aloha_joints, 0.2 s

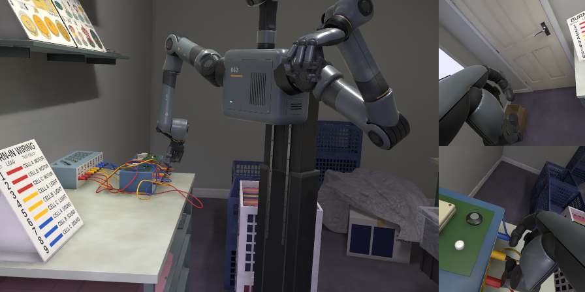R joints 29 117 -114 117 -147 39 21, 26 -594 878, 25 -16 -95, -78 -62 -10, 10, tips 18 28 107, 26 65 109, 6 44 75, -13 41 67. L joints -7 56 56 137 81 -99 13, 393 438 1298, 20 -2 -98, -97 11 -20, 10, tips 18 -28 107, 26 -65 109, 6 -44 75, -13 -40 67. Torso joints 771. Base. Camera 1236 1110 1307, -66 -74 -16, -75 66 4
[-0.126, 0.983, 0.977, 2.383, 1.405, -1.723, 0.221, 0.11, 0.018, -0.028, 0.107, 0.026, -0.065, 0.109, 0.006, -0.044, 0.075, -0.013, -0.040, 0.067, 0.510, 2.036, -1.982, 2.035, -2.562, 0.680, 0.364, 0.10, 0.018, 0.028, 0.107, 0.026, 0.065, 0.109, 0.006, 0.044, 0.075, -0.013, 0.041, 0.067, 0.771, 0.000, 0.000, 0.000]

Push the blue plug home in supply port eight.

[-0.122, 0.988, 0.980, 2.380, 1.410, -1.727, 0.223, 0.11, 0.017, -0.028, 0.107, 0.025, -0.065, 0.108, 0.006, -0.044, 0.074, -0.013, -0.040, 0.066, 0.552, 2.091, -2.069, 2.125, -2.664, 0.705, 0.433, 0.11, 0.018, 0.028, 0.107, 0.025, 0.066, 0.109, 0.006, 0.044, 0.075, -0.013, 0.041, 0.067, 0.769, 0.000, 0.000, 0.000]
